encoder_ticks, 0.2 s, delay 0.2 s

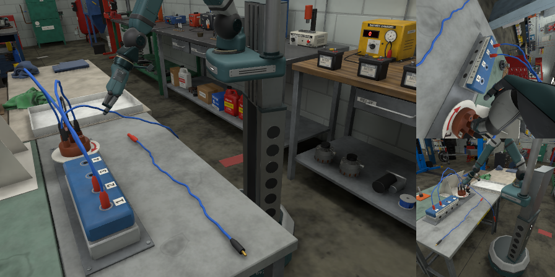R joints -29 29 117 -5 -60, 551 250 1054, 49 -32 -81, 26 94 -22, 32, tips 15 14 124, 15 79 126, 6 44 74. Torso joints 767. Base. Camera 415 1296 1414, -17 -88 -45, -98 21 -5
1716,2379,3380,1987,1363,32,15,14,124,15,79,126,6,44,74,767,0,0,2048

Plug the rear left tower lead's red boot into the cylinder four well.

1691,2361,3539,1861,1345,32,15,14,124,15,79,126,6,44,74,767,0,0,2048
